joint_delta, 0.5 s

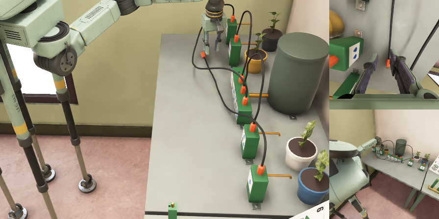R joints -77 101 82 75 83 100 59, 690 381 76, 0 2 -100, -85 -52 -2, 30. Torso joints 559. Base. Camera 939 -894 905, -25 70 -67, 95 33 -1

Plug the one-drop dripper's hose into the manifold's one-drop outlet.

R454485520542525491562500
